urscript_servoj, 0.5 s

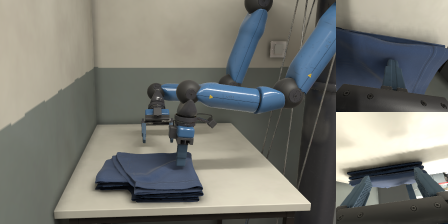R joints 17 11 81 46 -89 -85, 548 -193 77, 27 67 -69, -93 37 0, 94. L joints -18 25 73 0 -93 -4, 582 53 75, 9 -3 -100, 37 93 0, 0. Torso joints 737. Base. Camera 1064 936 466, -43 -87 -22, -90 44 1
servoj([0.3022, 0.1996, 1.4210, 0.8041, -1.5498, -1.4803]) # right
rq_move(0) # right
servoj([-0.3106, 0.4366, 1.2803, 0.0066, -1.6226, -0.0725]) # left
rq_move(255) # left
set_torso([0.737])
set_base([0.000, 0.000, 0.0000])

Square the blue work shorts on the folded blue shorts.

servoj([-0.3073, 0.4435, 1.2145, 0.0086, -1.5671, -0.0759]) # left
set_base([0.000, 0.000, -0.0002])
